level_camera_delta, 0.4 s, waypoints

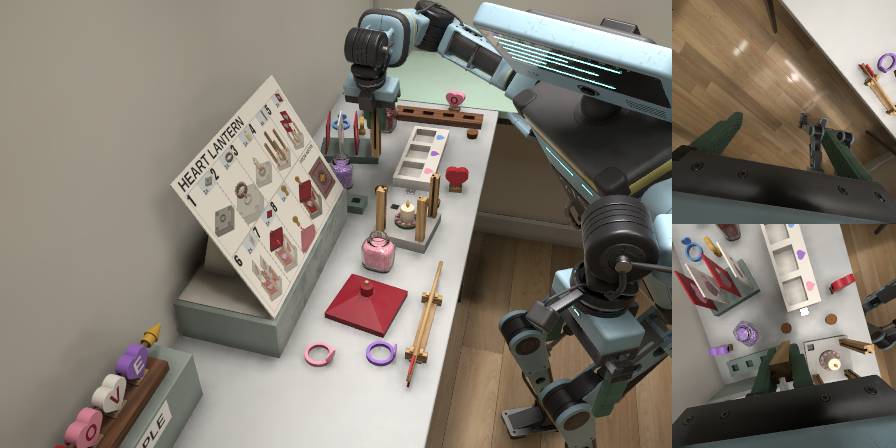R 71 671 1228, 12 96 26, 92 -1 -38, 18. L 282 621 494, 0 100 0, -22 0 97, 110. Base. Camera 889, -2 61 79, 100 3 0

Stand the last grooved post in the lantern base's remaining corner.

R514505487498447500482 L500500500 B500500500
